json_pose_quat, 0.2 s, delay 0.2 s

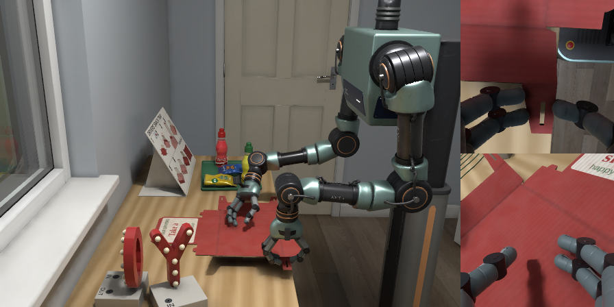R 450 -52 783, 28 75 -60, 75 -56 -36, 42, tips 0 -31 145, 12 30 146, -12 26 146. L 327 201 784, -1 -8 -100, -100 2 1, 24, tips 0 23 130, 12 -20 131, -12 -15 131. Base. Camera 478 1304 1485, 0 -95 -32, -100 -1 1
{"right": {"position": [0.450, -0.052, 0.783], "rotation": [0.333, -0.832, -0.329, -0.300], "gripper": 0.042, "thumb": [0.000, -0.031, 0.145], "index": [0.012, 0.030, 0.146], "middle": [-0.012, 0.026, 0.146]}, "left": {"position": [0.327, 0.201, 0.784], "rotation": [0.031, 0.699, -0.714, 0.027], "gripper": 0.024, "thumb": [0.000, 0.023, 0.130], "index": [0.012, -0.020, 0.131], "middle": [-0.012, -0.015, 0.131]}, "base": [0.000, 0.000, 0.000]}

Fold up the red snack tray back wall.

{"right": {"position": [0.468, -0.062, 0.824], "rotation": [0.355, -0.841, -0.281, -0.295], "gripper": 0.049, "index": [0.012, 0.030, 0.147], "middle": [-0.012, 0.038, 0.149]}, "left": {"position": [0.329, 0.206, 0.780], "rotation": [0.005, 0.698, -0.715, 0.032], "gripper": 0.009, "thumb": [0.000, 0.006, 0.120], "index": [0.012, -0.006, 0.123], "middle": [-0.012, -0.001, 0.122]}}
